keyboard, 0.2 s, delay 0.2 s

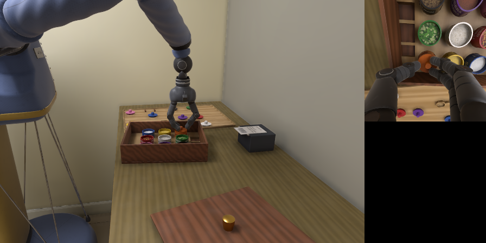R 4 401 1063, 0 100 0, -100 0 -5, 20, tips 0 -22 175, 15 20 177, -15 20 177. Base. Camera 475, 0 34 94, 100 -1 0

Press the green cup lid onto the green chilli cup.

> d3 r20 w35 z11 thumb 0 3 0 index 0 -1 0 middle 0 -3 0
